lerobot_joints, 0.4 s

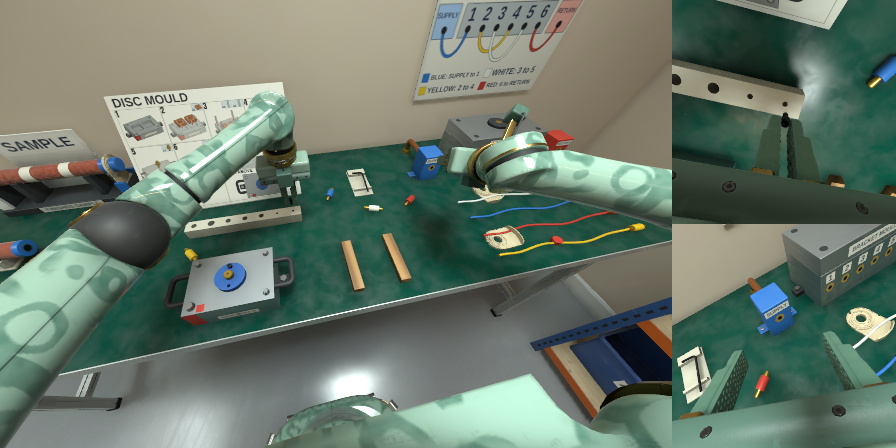R joints 77 75 -72 129 54 -93 -69, 553 -389 172, 76 -32 -56, -39 -92 -1, 77. L joints 85 -1 -64 54 103 -123 -88, 610 13 84, 1 0 -100, 1 -100 0, 8. Torso joints 239. Base. Head -12 51. Camera 184 -16 487, 62 -13 -78, -21 -98 0
{"right_j1.pos": 77.4, "right_j2.pos": 75.0, "right_j3.pos": -72.2, "right_j4.pos": 128.9, "right_j5.pos": 53.7, "right_j6.pos": -92.6, "right_j7.pos": -68.8, "right_grip.pos": 70, "left_j1.pos": 85.4, "left_j2.pos": -0.9, "left_j3.pos": -64.4, "left_j4.pos": 54.0, "left_j5.pos": 103.0, "left_j6.pos": -123.3, "left_j7.pos": -88.4, "left_grip.pos": 8, "t1.pos": 239.3, "forward.pos": 0.0, "left.pos": 0.0, "turn_left.pos": 0.0, "pan.pos": -11.9, "tilt.pos": 50.9}

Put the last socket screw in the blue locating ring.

{"right_j1.pos": 77.4, "right_j2.pos": 75.0, "right_j3.pos": -72.2, "right_j4.pos": 128.9, "right_j5.pos": 53.7, "right_j6.pos": -92.5, "right_j7.pos": -68.8, "right_grip.pos": 70, "left_j1.pos": 87.6, "left_j2.pos": 16.0, "left_j3.pos": -69.9, "left_j4.pos": 85.5, "left_j5.pos": 122.0, "left_j6.pos": -131.4, "left_j7.pos": -53.3, "left_grip.pos": 5, "t1.pos": 239.3, "forward.pos": 0.0, "left.pos": 0.0, "turn_left.pos": 0.0, "pan.pos": -11.9, "tilt.pos": 50.9}
